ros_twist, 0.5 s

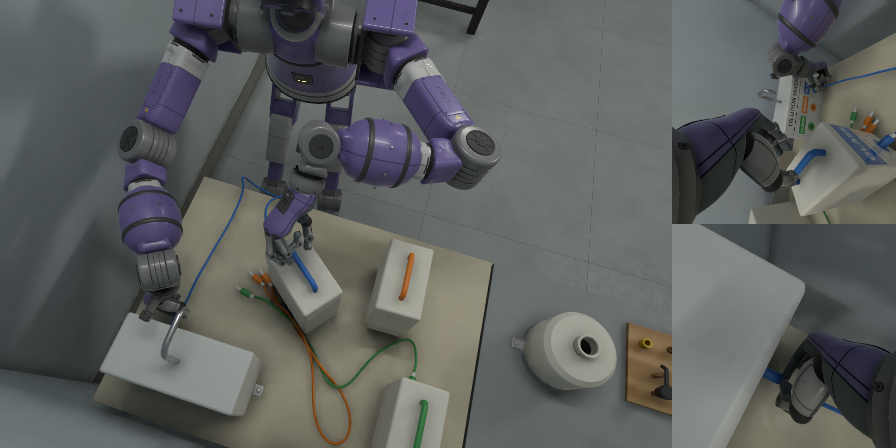R 649 -168 821, 22 45 -87, -13 -86 -48, 0, tips 17 38 106, 19 54 108, 6 44 66, -10 41 58. L 527 85 1048, 39 36 -85, -68 73 0, 31, tips 15 -24 124, 24 -70 125, 6 -70 125, -10 -40 66. Base. Camera 814 166 1840, -41 -2 -91, -16 99 5

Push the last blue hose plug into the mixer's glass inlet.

right_twist: {linear: {x: 0.011, y: -0.001, z: -0.001}, angular: {x: 0.00, y: 0.01, z: 0.00}}
right_gripper: {position: 0.000}
right_thumb: {thumb_x: 0.000, thumb_y: 0.000, thumb_z: 0.000}
right_index: {index_x: 0.000, index_y: 0.000, index_z: 0.000}
right_middle: {middle_x: 0.000, middle_y: 0.002, middle_z: -0.005}
right_ring: {ring_x: 0.000, ring_y: 0.003, ring_z: -0.005}
left_twist: {linear: {x: 0.000, y: 0.000, z: 0.000}, angular: {x: 0.00, y: 0.00, z: 0.00}}
left_gripper: {position: 0.031}
left_thumb: {thumb_x: 0.000, thumb_y: 0.000, thumb_z: 0.000}
left_index: {index_x: 0.000, index_y: 0.000, index_z: 0.000}
left_middle: {middle_x: 0.000, middle_y: 0.000, middle_z: 0.000}
left_ring: {ring_x: 0.000, ring_y: 0.000, ring_z: 0.000}
cmd_vel: {linear: {x: 0.000, y: 0.000}, angular: {z: 0.000}}
